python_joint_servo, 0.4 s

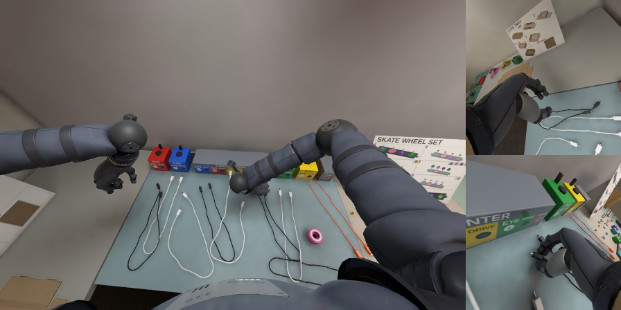R joints 80 17 -128 99 -123 87 -12, 452 -155 15, 5 2 -100, 34 -94 0, 17, tips 15 30 124, 24 62 125, 7 63 125, -10 40 66, -21 39 60. L joints 99 51 -107 122 -100 114 -10, 420 300 244, 5 1 -100, 17 -99 0, 24, tips 15 -27 124, 23 -66 125, 6 -67 125, -10 -40 66, -21 -39 60. Torso joints 773. Base. Head -7 50. Camera 127 -9 681, 64 -8 -77, -12 -99 0
right.servo_j([1.388, 0.299, -2.233, 1.727, -2.151, 1.526, -0.207])
right.gripper.move(0.017)
right.move_thumb(0.015, 0.030, 0.124)
right.move_index(0.024, 0.062, 0.125)
right.move_middle(0.007, 0.063, 0.125)
right.move_ring(-0.010, 0.040, 0.066)
right.move_little(-0.021, 0.039, 0.060)
left.servo_j([1.724, 0.897, -1.873, 2.128, -1.751, 1.991, -0.181])
left.gripper.move(0.024)
left.move_thumb(0.015, -0.027, 0.124)
left.move_index(0.023, -0.066, 0.125)
left.move_middle(0.006, -0.067, 0.125)
left.move_ring(-0.010, -0.040, 0.066)
left.move_little(-0.021, -0.039, 0.060)
torso.move(0.773)
base.move(0.000, 0.000, 0.000)
head.move(-0.121, 0.871)

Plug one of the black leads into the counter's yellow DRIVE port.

right.servo_j([1.388, 0.300, -2.233, 1.726, -2.151, 1.525, -0.207])
right.gripper.move(0.006)
right.move_thumb(0.015, 0.035, 0.125)
right.move_index(0.024, 0.054, 0.125)
right.move_middle(0.007, 0.056, 0.126)
left.gripper.move(0.025)
left.move_index(0.024, -0.067, 0.125)
left.move_little(-0.021, -0.038, 0.060)
